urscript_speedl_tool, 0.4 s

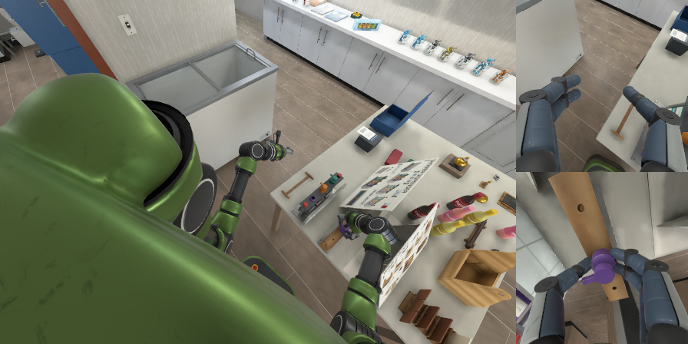R 397 888 224, 0 100 -1, 41 0 -91, 23, tips 0 -20 144, 12 20 146, -12 19 146. L 102 702 559, 26 64 72, 94 0 -34, 61, tips 0 39 145, 12 -38 147, -12 -38 146. Base. Camera 1008, 0 86 51, 100 0 0

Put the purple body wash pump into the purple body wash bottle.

speedl(in_tool([0.001, 0.001, -0.051, 0.00, 0.00, 0.00]), a=5) # right
rq_move(240) # right
set_thumb([0.000, -0.012, 0.006]) # right
set_index([0.000, 0.010, 0.003]) # right
set_middle([0.000, 0.010, 0.005]) # right
speedl(in_tool([0.000, 0.000, 0.000, 0.00, 0.00, 0.00]), a=5) # left
rq_move(132) # left
set_thumb([0.000, 0.000, 0.000]) # left
set_index([0.000, 0.000, 0.000]) # left
set_middle([0.000, 0.000, 0.000]) # left
set_base([0.000, 0.000, 0.000])
